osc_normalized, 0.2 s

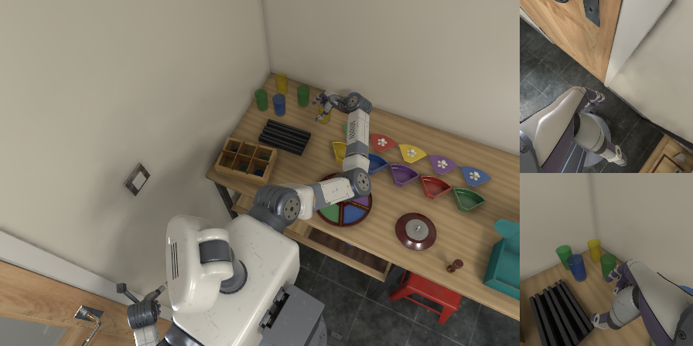R 242 -772 133, 50 37 -78, 61 -80 2, 44, tips 15 7 125, 15 87 126, 6 44 74, -10 40 66, -21 39 59. L 355 129 96, 12 -71 -70, -34 -69 64, 96, tips 15 12 123, 21 -106 124, 4 -106 125, -13 -107 122, -28 -104 102. Base. Camera -182 72 1430, 32 -33 -89, -84 -53 -10

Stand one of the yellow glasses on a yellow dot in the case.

[-0.148, -0.202, 0.014, 0.055, -0.064, -0.206, 0.08, 0.000, 0.000, 0.000, 0.000, 0.000, 0.000, 0.000, 0.000, 0.000, 0.000, 0.000, 0.000, 0.000, 0.000, 0.000, 0.000, 0.000, 0.000, 0.000, 0.000, 0.000, -1.00, 0.000, 0.000, 0.000, 0.000, 0.000, 0.000, 0.000, 0.000, 0.000, 0.000, 0.000, 0.000, 0.000, 0.000, 0.000, 0.000, 0.000, 0.000]
